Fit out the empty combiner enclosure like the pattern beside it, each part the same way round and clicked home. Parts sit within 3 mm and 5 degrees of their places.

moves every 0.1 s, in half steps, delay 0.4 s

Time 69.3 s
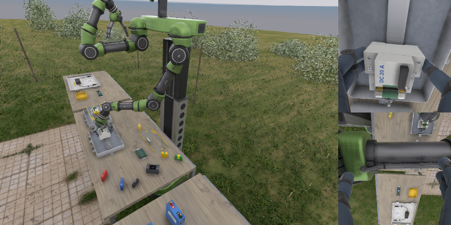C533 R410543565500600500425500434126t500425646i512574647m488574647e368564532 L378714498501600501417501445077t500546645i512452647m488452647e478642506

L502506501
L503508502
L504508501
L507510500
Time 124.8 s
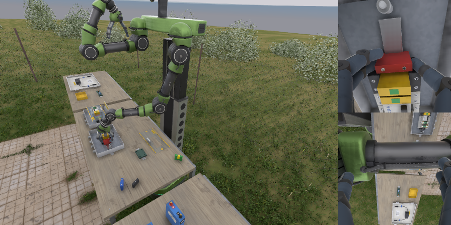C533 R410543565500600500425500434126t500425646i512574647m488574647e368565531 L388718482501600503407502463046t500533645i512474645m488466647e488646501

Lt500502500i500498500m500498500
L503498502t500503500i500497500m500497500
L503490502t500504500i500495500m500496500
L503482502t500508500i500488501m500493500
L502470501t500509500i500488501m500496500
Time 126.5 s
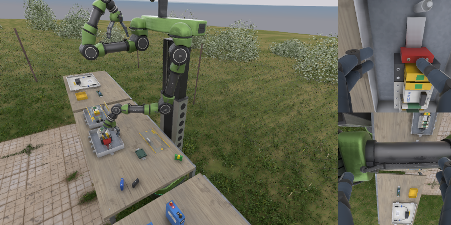C533 R410543565500600500425500434126t500425646i512574647m488574647e368565531 L397711489500600500412500453066t500543645i512460646m488459647e498649504

L504504501
L506508499
L506510499
L506512499501500498500
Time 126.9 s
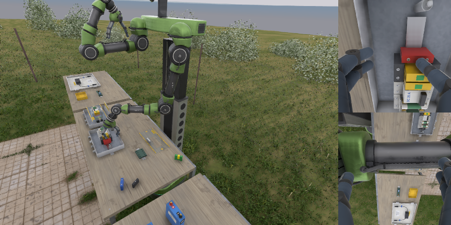C533 R410543565500600500425500434126t500425646i512574647m488574647e368565531 L397712489501600500412501453066t500543645i512459646m488459647e498649504

L507514500502500497500
L507514500504500495500
L509518501
L510522503503500492500
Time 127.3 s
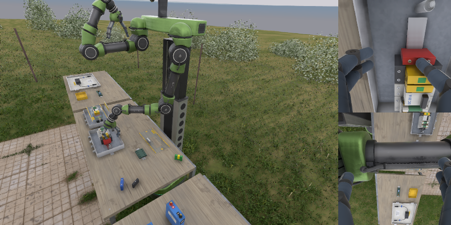C533 R410543565500600500425500434126t500425646i512574647m488574647e368565531 L397713489500600500412500453066t500543645i512459646m488459647e499649504

L513526502504498491500t500497501
L513530502505498489500
L516534502505500486500
L516540502505500486500t500497502
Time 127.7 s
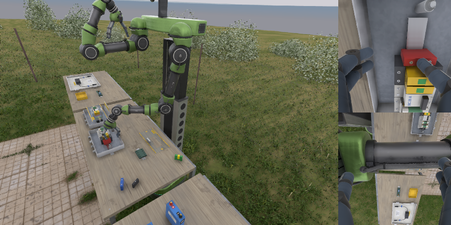C533 R410543565500600500425500434126t500425646i512574647m488574647e368565531 L397713489500600500412500453067t500544645i512459646m488459647e498649504

L519544501506500485500
L520548503507500483500
L500500500500500500500
hold
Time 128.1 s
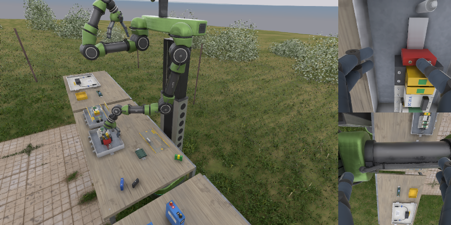C533 R410543565500600500425500434126t500425646i512574647m488574647e368565531 L397714489500600500412500453066t500543645i512459646m488459647e498648504

Lt500497502
R503498500
hold
hold
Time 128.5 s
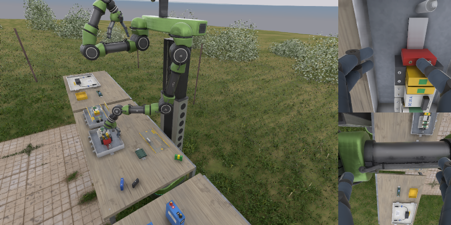C533 R410543565500600500425500434126t500425646i512574647m488574647e368565531 L397714489498600499412498453066t500543646i512459646m488459647e498649504

L515484476502492497500t500504500i500497500m500498499
L527466446501482498500t500514499i500489500m500489499
L543456407502470501500t500522499i500481501m500481500
L557460381500460500500t500526499i500475500m500475500
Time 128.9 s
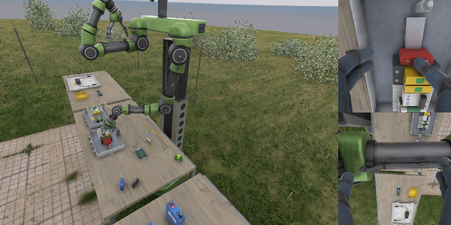C533 R410543565500600500425500434126t500425646i512574647m488574647e368565531 L397713488499600499412499453063t500540647i512459646m488459647e499649504

L566470365500454500500t500519499i500480500m500480500
L569478357500452497500
L570484356498450499500
L570490356500450497500
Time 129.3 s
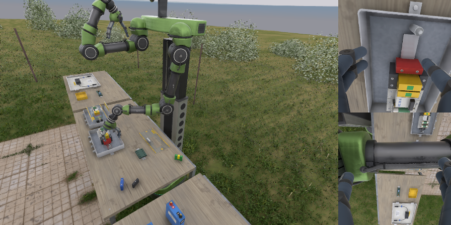C533 R410543565500600500425500434126t500425646i512574647m488574647e368565531 L402708476499600500419499441102t500560646i512442647m488442647e502649502

L570492356498450499500
L570494356498450499500
L569496355498450499500
L569500355498450499500
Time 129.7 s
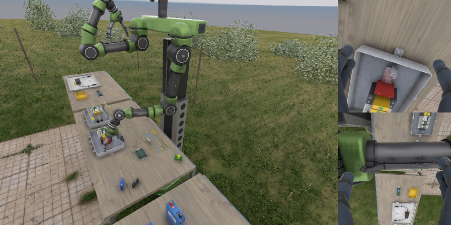C533 R410543565500600500425500434126t500425646i512574647m488574647e368565531 L412705455500600501437500423124t500571645i512430647m488430647e504649501

L572504354500452497500
L570506356498454499500
L567508363498458499500
L561512376498462499500
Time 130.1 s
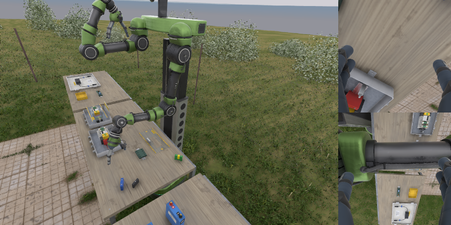C533 R410543565500600500425500434126t500425646i512574647m488574647e368565531 L423704431500600501461501408124t500571645i512430647m488430647e503649496

L549520402498470499500
L536524430498478499500
L522520459
hold
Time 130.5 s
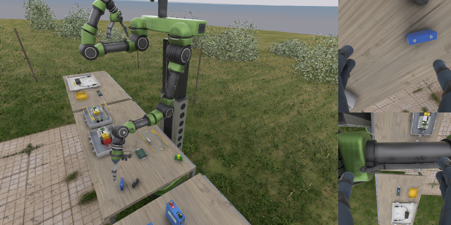C533 R410543565500600500425500434126t500425646i512574647m488574647e368565531 L435705407500600501487501401124t500571645i512430647m488430647e498647487

hold
hold
hold
hold
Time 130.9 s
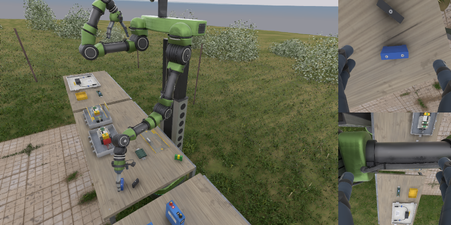C533 R410543564500600500425500434126t500425646i512574647m488574647e368565531 L440709395501600501499501400124t500571645i512430647m488430647e495644479

hold
L500520503t500496500i500504500m500504500
L500538503499498502500t500488500i500512500m500512500
L499550504t500488500
L499546504t500489500i500511500m500511500
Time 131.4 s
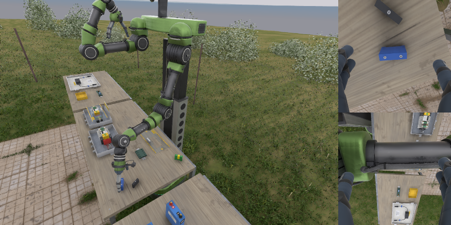C533 R410543565500600500425500434126t500425646i512574647m488574647e368565531 L440709395501600501499501400124t500571645i512430647m488430647e495644479

L500538503t500489500i500511500m500511500
L502526501t500488500i500511500m500511500
L502516501t500489500i500511500m500511500
Lt500489500i500511500m500511500
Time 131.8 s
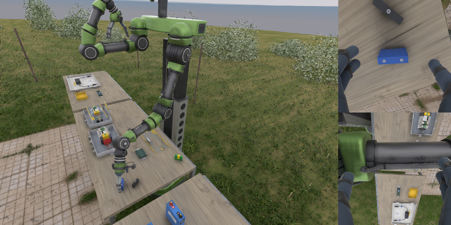C533 R410543565500600500425500434126t500425646i512574647m488574647e368565531 L440714395501600501500501400104t500561646i512440647m488440647e495644478

Lt500488500i500511500m500512500
Lt500488500i500512500m500512500
Lt500494500i500507500m500506500
Lt500496499i500503499m500503499
